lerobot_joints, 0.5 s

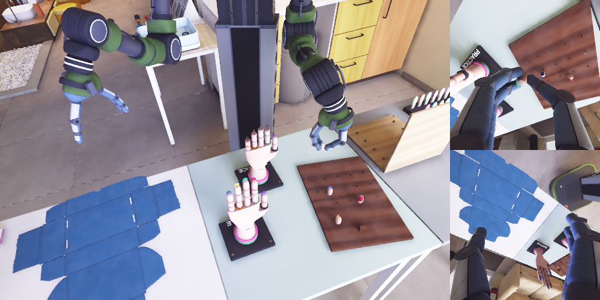R joints 3 14 115 -11 -91 -167, 564 -269 353, -1 0 -100, -94 35 0, 126, tips 0 -75 146, 12 74 147, -12 74 147. L joints 13 -13 114 -30 -87 -117, 379 330 169, -3 -11 -99, 21 97 -11, 4, tips 0 10 144, 12 -11 146, -12 -11 146. Torso joints 800. Base. Camera 1031 237 792, -67 -24 -71, -24 97 -10
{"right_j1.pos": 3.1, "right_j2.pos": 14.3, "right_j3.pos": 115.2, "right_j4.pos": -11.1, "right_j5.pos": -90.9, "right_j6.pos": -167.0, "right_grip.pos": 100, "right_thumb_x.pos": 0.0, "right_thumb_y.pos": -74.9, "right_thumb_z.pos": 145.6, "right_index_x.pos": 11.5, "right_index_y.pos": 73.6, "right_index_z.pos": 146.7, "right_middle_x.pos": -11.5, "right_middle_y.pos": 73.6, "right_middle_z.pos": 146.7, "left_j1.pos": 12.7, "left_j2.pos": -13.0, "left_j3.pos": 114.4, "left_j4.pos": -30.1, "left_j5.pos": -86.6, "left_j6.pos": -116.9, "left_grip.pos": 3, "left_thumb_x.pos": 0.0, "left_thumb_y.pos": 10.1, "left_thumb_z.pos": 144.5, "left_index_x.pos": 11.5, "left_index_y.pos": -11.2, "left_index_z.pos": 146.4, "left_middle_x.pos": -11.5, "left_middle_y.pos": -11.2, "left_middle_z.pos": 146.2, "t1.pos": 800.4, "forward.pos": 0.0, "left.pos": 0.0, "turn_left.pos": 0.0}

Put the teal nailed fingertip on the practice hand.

{"right_j1.pos": 3.2, "right_j2.pos": 14.3, "right_j3.pos": 115.2, "right_j4.pos": -11.1, "right_j5.pos": -90.9, "right_j6.pos": -167.0, "right_grip.pos": 100, "right_thumb_x.pos": 0.0, "right_thumb_y.pos": -74.8, "right_thumb_z.pos": 145.6, "right_index_x.pos": 11.5, "right_index_y.pos": 73.6, "right_index_z.pos": 146.8, "right_middle_x.pos": -11.5, "right_middle_y.pos": 73.6, "right_middle_z.pos": 146.8, "left_j1.pos": -1.3, "left_j2.pos": -14.7, "left_j3.pos": 126.0, "left_j4.pos": -23.0, "left_j5.pos": -87.0, "left_j6.pos": -138.0, "left_grip.pos": 0, "left_thumb_x.pos": 0.0, "left_thumb_y.pos": -1.9, "left_thumb_z.pos": 138.9, "left_index_x.pos": 11.5, "left_index_y.pos": -1.0, "left_index_z.pos": 142.1, "left_middle_x.pos": -11.5, "left_middle_y.pos": -1.1, "left_middle_z.pos": 141.9, "t1.pos": 800.4, "forward.pos": 0.0, "left.pos": -0.1, "turn_left.pos": 0.0}
